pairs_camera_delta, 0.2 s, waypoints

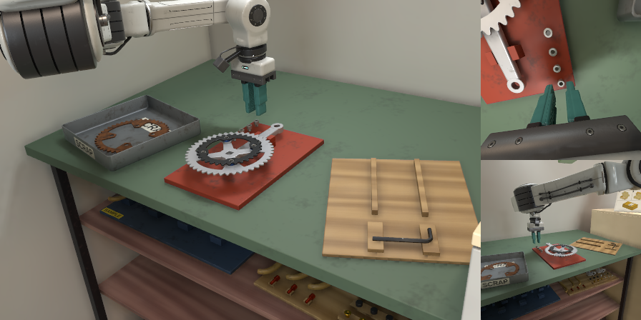R 37 -123 1281, 8 87 48, -75 -26 61, 20. Base. Camera 575, -9 -87 -48

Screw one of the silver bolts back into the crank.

position x=+0 y=+8 z=+4 rotation rx=-0.2 ry=-2.2 rz=-1.2 | base forward=+0 left=+0 turn_left=+0.0
